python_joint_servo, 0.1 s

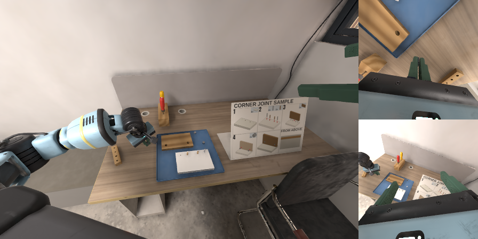R joints 102 51 -26 133 -106 86 12, 461 -189 509, 78 48 -40, 63 -66 42, 110. L joints 85 51 -68 109 -122 85 -71, 523 267 92, 25 2 -97, -80 57 -20, 5. Torso joints 414. Base. Camera 192 20 579, 73 18 -66, 23 -97 0
right.servo_j([1.780, 0.891, -0.450, 2.322, -1.852, 1.509, 0.206])
right.gripper.move(0.110)
left.servo_j([1.476, 0.888, -1.188, 1.896, -2.124, 1.488, -1.236])
left.gripper.move(0.005)
torso.move(0.414)
base.move(0.000, 0.000, 0.000)

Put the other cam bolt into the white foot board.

right.servo_j([1.779, 0.892, -0.449, 2.322, -1.851, 1.508, 0.206])
left.servo_j([1.528, 0.729, -1.222, 1.828, -2.103, 1.570, -1.284])
left.gripper.move(0.000)
